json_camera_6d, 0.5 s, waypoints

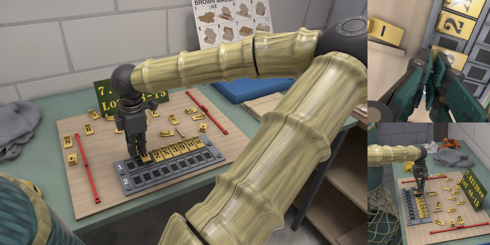R -144 78 820, -1 79 61, 45 55 -71, 5. Base. Camera 632, 2 -79 -61
{"arm": {"position": [-0.144, 0.078, 0.820], "rotation": [0.894, -0.263, 0.363, 0.448, 0.550, -0.705], "gripper": 0.005}, "base": [0.000, 0.000, 0.000]}

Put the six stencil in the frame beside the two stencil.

{"arm": {"position": [-0.137, 0.080, 0.826], "rotation": [0.895, -0.261, 0.361, 0.446, 0.552, -0.705], "gripper": 0.000}, "base": [0.000, 0.000, 0.000]}
